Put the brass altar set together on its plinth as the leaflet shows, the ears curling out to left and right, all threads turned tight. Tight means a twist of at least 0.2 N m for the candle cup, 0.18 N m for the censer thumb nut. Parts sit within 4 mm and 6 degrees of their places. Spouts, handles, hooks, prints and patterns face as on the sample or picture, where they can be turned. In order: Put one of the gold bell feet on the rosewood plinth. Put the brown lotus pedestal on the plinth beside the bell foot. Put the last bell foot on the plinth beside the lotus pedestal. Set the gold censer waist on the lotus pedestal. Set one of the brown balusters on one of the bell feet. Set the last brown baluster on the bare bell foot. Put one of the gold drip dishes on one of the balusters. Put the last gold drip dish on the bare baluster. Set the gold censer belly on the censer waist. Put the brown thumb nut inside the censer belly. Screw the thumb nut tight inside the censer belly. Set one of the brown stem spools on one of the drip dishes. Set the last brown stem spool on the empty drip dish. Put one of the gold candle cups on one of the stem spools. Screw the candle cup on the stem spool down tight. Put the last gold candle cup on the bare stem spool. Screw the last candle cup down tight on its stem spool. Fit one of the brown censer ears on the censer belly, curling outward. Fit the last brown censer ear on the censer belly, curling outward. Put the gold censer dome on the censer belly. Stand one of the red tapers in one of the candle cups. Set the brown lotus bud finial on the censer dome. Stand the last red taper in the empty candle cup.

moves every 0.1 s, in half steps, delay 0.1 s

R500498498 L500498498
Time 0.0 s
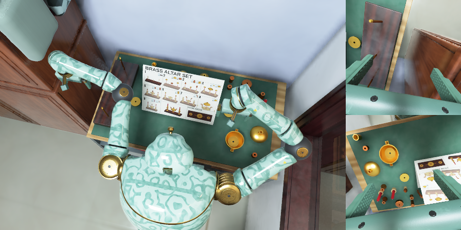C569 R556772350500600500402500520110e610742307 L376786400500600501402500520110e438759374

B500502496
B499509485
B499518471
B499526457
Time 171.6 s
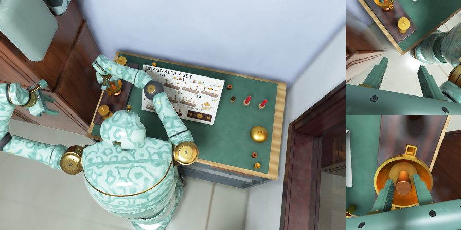C569 R409825419500600500403500476037e472768382 L366759361528595515544501410058e311761325

hold
hold
R500500500500500500484
hold
hold
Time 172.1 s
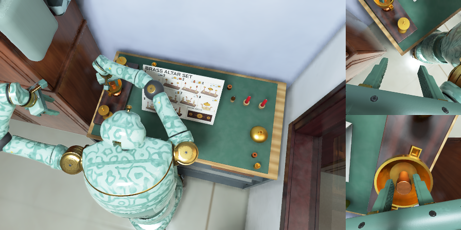C569 R409825419500600500405500470026e472768382 L366759361528595515544501410058e311761325

hold
R502500499500510500494
R502500499500536500500
R502500499500562500500
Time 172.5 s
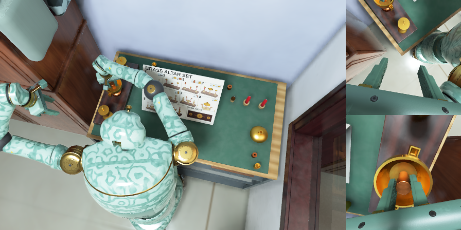C569 R409825419500600500403500476026e472768382 L366759361528595515544501410058e311761325

R502500499500586500500e501512504
R502500499500600500500
R502500499500606500500
R502500499500608500500
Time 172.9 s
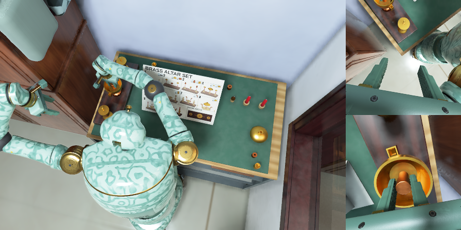C569 R409825419500600500413500550026e472769383 L366759361528595515544501410058e311761325

R502500499500608500500
R502500499500606500500
R502500499500606500500
R502500499500608500500
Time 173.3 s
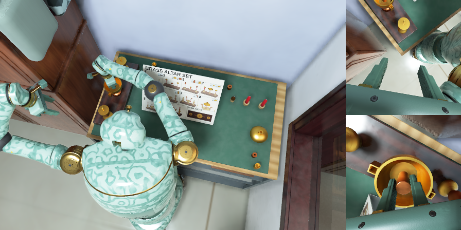C569 R409825419499600500466500594026e472770383 L366759361528595515544501410058e311761325

R502500499500608500500
R501500498500606500500
R503500497500606500500
R503500497500608500500
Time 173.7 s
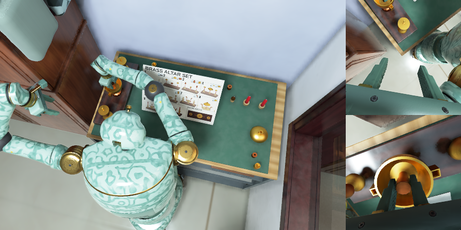C569 R409825419499600500543500590026e472771383 L366759361528595515544501410058e311761325

R501500498500608500500e501514502
R501500498500606500500
R501500498500606500500
R501500498500606500500
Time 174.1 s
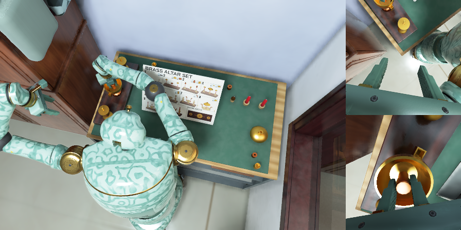C569 R409825419500600500598500522026e472773383 L366759361528595515544501410058e311761325

R501500498500608500500
R501500498500608500500
R501500498500606500500
R501500498500606500500
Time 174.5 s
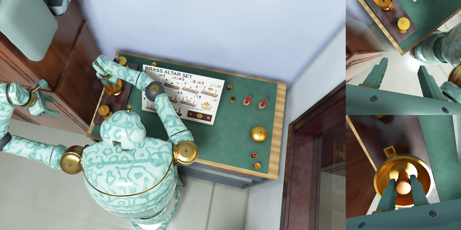C569 R409825419500600500583500445026e472775383 L366759361528595515544501410058e311761325

R501500498500606500500
R501500498500606500500e498518501
R499500498500606500500
R499500498500606500500
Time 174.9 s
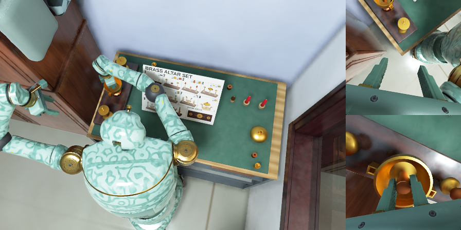C569 R409825419500600500519500402026e472778383 L366759361528595515544501410058e311761325

R499500498500606500500
R499500498500606500500
R499500498500608500500
R500500500500600500500
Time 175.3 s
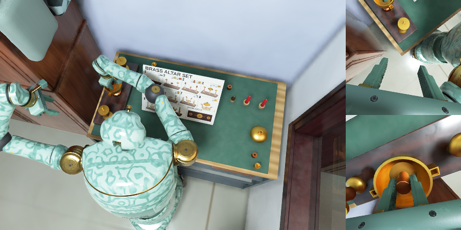C569 R409825419500600500451500413026e472779383 L366759361528595515544501410058e311761325

R500500500500578500500
R500498500500560500500e497520497
R501498502500552500500
R501498502500536500500
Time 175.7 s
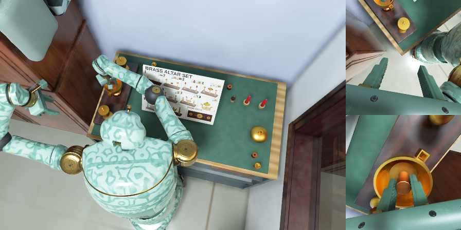C569 R409825419500600499410500456026e470784383 L366759361528595515544501410058e311761325

hold
hold
hold
R500500500500500500500
hold
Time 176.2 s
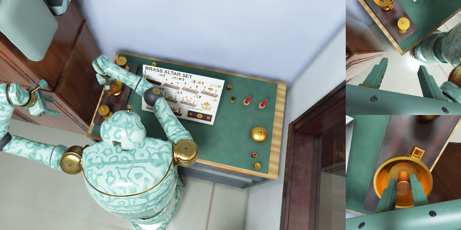C569 R409825419500600499407500463026e470786382 L366759360528595515544501410058e311761325

hold
hold
R500500500500500500500
hold
hold
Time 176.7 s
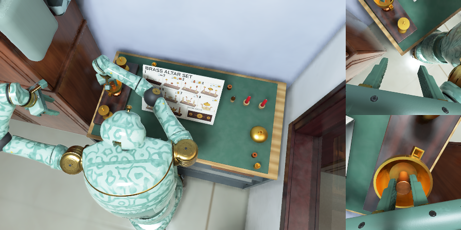C569 R409825419500600499407500463026e469786382 L366759360528595515544501410058e311761325

hold
R500500500500500500511
hold
hold
hold
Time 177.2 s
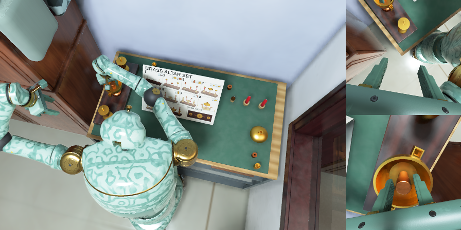C569 R409826419500600499407500463037e469786382 L366759361528595515544501410058e311761325

R501496498500496500500
R501498498502474501500e508492506
R500498500502448501500e512480507
R500498500500422500500e510468506
